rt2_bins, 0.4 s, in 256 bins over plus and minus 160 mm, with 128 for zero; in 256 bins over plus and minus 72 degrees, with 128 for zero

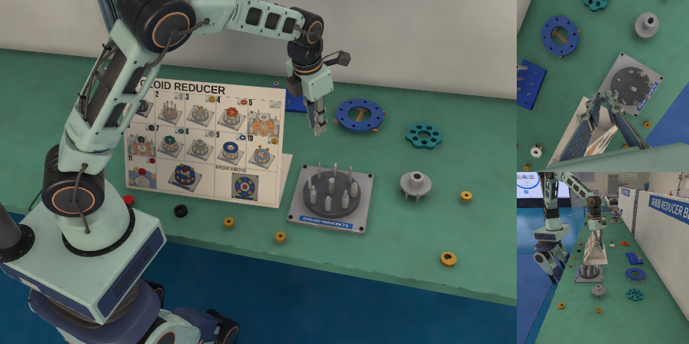R 507 -276 184, 12 -7 -99, -53 -85 -1, 15. Base. Camera -341 -643 1024, 57 37 -74, 47 -88 -8

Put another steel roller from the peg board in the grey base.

0 73 120 93 126 127 122 254 128 128 128
